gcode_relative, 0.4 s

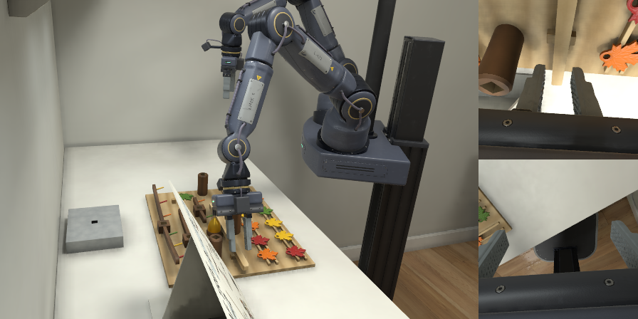R 446 3 286, 0 0 -100, 0 -100 0, 110. L 320 594 56, -18 39 -91, -91 -42 0, 27. Base. Camera 252 1440 591, 9 -93 -36, -99 -12 6

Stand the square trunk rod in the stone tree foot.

T2 G91 G1 X-1.0 Y-0.2 Z-22.2
